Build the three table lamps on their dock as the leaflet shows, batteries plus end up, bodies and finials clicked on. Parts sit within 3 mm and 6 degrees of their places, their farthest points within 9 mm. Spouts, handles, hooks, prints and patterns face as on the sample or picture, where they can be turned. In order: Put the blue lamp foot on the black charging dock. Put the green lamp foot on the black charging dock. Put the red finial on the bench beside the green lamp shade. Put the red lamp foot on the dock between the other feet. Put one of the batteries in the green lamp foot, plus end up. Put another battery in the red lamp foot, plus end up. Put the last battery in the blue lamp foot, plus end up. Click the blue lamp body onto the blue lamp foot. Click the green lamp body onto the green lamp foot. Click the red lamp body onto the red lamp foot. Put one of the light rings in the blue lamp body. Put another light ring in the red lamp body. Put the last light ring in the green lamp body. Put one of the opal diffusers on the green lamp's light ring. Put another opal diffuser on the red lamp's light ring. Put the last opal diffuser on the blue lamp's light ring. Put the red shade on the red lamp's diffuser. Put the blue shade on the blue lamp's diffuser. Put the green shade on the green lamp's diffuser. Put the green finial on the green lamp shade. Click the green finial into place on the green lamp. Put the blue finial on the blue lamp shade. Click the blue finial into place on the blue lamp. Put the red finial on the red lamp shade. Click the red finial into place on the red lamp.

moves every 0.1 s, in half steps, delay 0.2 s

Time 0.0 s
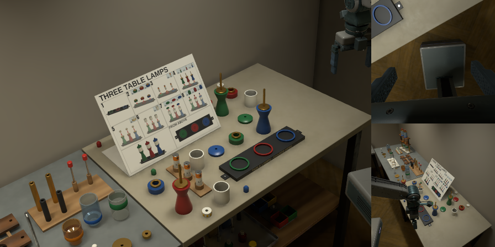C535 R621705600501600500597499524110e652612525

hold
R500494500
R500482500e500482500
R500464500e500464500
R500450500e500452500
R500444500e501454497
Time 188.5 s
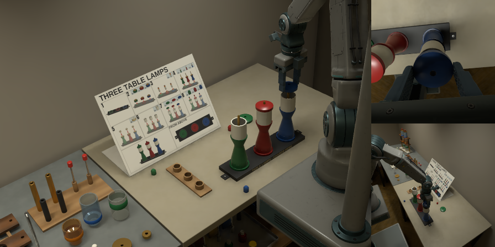C535 R575725610500600500580500560058e591604550

hold
hold
R500510500
R500520500
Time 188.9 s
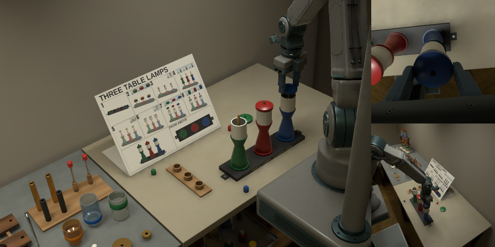C535 R575726610500600500580500560058e591605550

R500526500
R501520502
R500512500
R500506500502500499515
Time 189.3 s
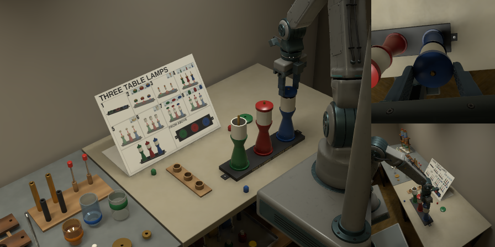C535 R575730610500600499580500560058e591606553

hold
hold
hold
hold
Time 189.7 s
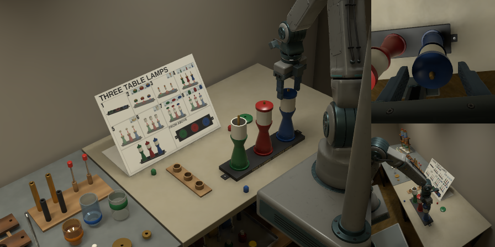C535 R575731610500600500580500560073e591607553

hold
R500482500
R498466501
R491462510
R482476521500500500506
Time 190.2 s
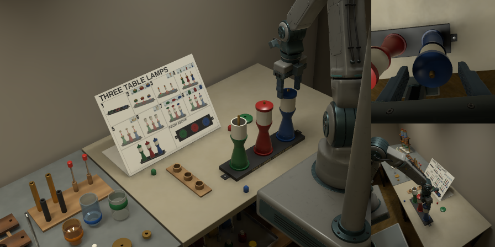C535 R574728610500600500580500560073e591605551

R465504540
R455534552498500501500
R447558559
R445570562
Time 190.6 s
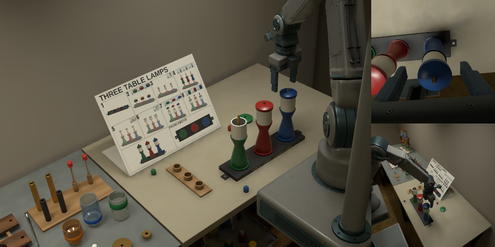C535 R568727617500600500580500560079e588609556

R445574562
R445574562
R445574562
R445574562
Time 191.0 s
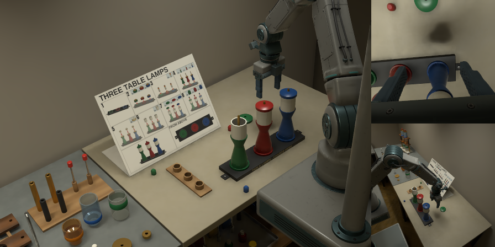C535 R557742630500600499580500560079e581622571

R449578558
R452580555
R460580548
R468574537
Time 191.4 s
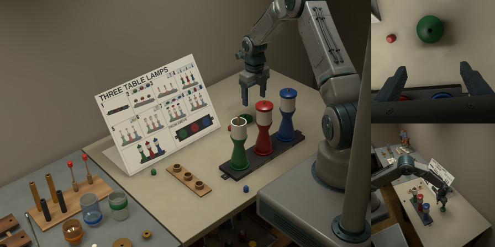C535 R547758642500600499580500560079e573640583

R480558522
R491540512
R498522505
R500512500
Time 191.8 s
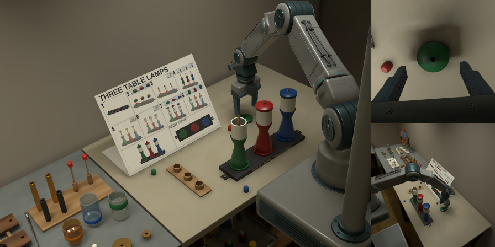C535 R542770647500600500580500560079e569653588

hold
R500500500
hold
hold
R500514500
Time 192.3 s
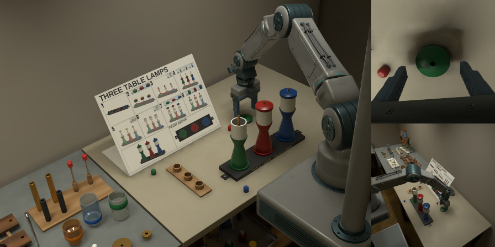C535 R542772647500600500580500560079e569654588

R500530500e505522509
R500538500
R500532500
R500520500
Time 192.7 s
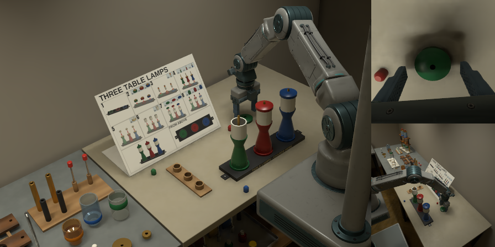C535 R542777647500600500580500560079e570657590

R500510500
hold
R500500500
R500500500500502500473
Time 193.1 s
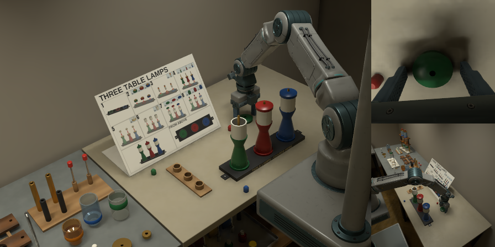C535 R542779647500600500580500560079e569660590

hold
hold
hold
hold
R500500500500500500493
R500500500500500500504
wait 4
R499478496
R497454492
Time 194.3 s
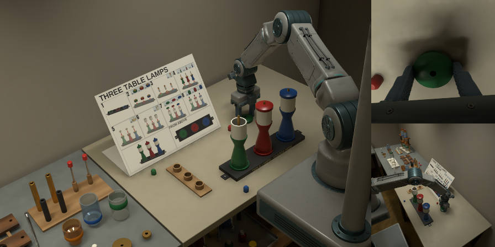C535 R542780647500600500580500560057e569660590

R491424475
R488410455
R482404436500498500500
R480410424
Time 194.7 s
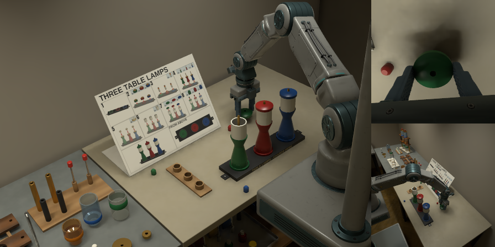C535 R541767643500600500580500560057e569647586

R476418415
R477424411
R473428406
R472432404
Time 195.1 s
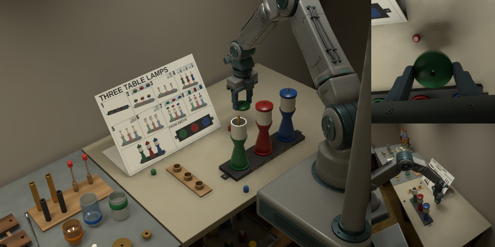C535 R536749626500600501580500560057e568628573

R474432403
R474434403
R472434404
R472434404
